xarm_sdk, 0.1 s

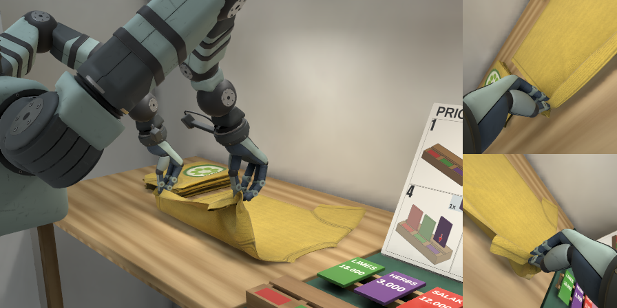R 467 -98 117, -23 2 -97, 97 -4 -23, 0, tips 13 30 105, 18 41 105, 3 39 105, -10 38 102. L 486 215 57, -34 1 -94, -94 3 34, 0, tips 11 -33 105, 18 -42 105, 4 -42 105, -10 -38 103. Base. Camera -234 -986 465, 59 77 -23, 78 -62 -5
right.set_servo_cartesian([467.2, -98.0, 116.7, -166.7, -0.4, 87.7])
right.set_gripper_position(0)
right.move_thumb(13.3, 30.3, 104.6)
right.move_index(18.2, 41.1, 105.2)
right.move_middle(3.4, 38.9, 104.7)
right.move_ring(-10.5, 38.2, 102.0)
left.set_servo_cartesian([486.1, 214.7, 57.5, 160.3, 0.1, -91.8])
left.set_gripper_position(0)
left.move_thumb(11.4, -32.5, 104.5)
left.move_index(18.0, -42.2, 105.5)
left.move_middle(3.5, -41.7, 105.1)
left.move_ring(-10.5, -38.3, 102.5)
base.move(0.0, 0.0, 0.0)

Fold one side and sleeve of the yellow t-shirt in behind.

right.set_servo_cartesian([467.3, -98.1, 116.5, -166.7, -0.4, 87.7])
right.move_thumb(18.1, 68.9, 81.6)
right.move_index(14.4, 17.8, 92.1)
right.move_middle(4.5, 28.6, 98.5)
right.move_ring(-10.4, 38.5, 101.7)
left.set_servo_cartesian([486.6, 216.0, 56.7, 160.3, 0.1, -91.8])
left.move_thumb(18.8, -69.9, 81.3)
left.move_index(15.4, -19.4, 92.5)
left.move_middle(4.3, -30.5, 98.4)
left.move_ring(-10.4, -38.8, 102.5)
